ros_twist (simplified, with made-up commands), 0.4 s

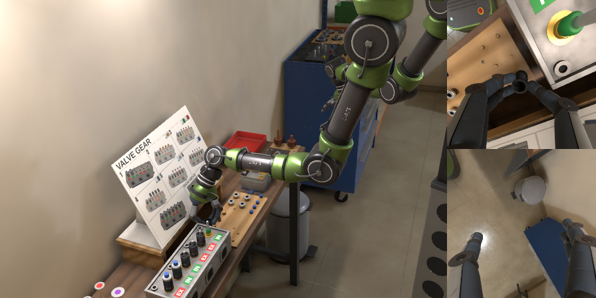R 560 -414 959, 27 -10 -96, 96 -1 27, 126, tips 0 -75 146, 12 74 147, -12 74 147. L 525 416 912, -1 -2 -100, 28 96 -2, 18, tips 0 17 145, 12 -18 146, -12 -18 146. Base. Camera -413 1164 1867, 64 -58 -50, -70 -71 -8

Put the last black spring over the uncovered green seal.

right_twist: {linear: {x: 0.000, y: 0.000, z: 0.000}, angular: {x: 0.00, y: 0.00, z: 0.00}}
right_gripper: {position: 0.126}
right_thumb: {thumb_x: 0.000, thumb_y: 0.000, thumb_z: 0.000}
right_index: {index_x: 0.000, index_y: 0.000, index_z: 0.000}
right_middle: {middle_x: 0.000, middle_y: 0.000, middle_z: 0.000}
left_twist: {linear: {x: -0.060, y: 0.050, z: 0.185}, angular: {x: -0.04, y: 0.02, z: -0.09}}
left_gripper: {position: 0.003}
left_thumb: {thumb_x: 0.000, thumb_y: 0.000, thumb_z: 0.000}
left_index: {index_x: 0.000, index_y: 0.000, index_z: 0.000}
left_middle: {middle_x: 0.000, middle_y: 0.000, middle_z: 0.000}
cmd_vel: {linear: {x: 0.000, y: 0.000}, angular: {z: 0.000}}
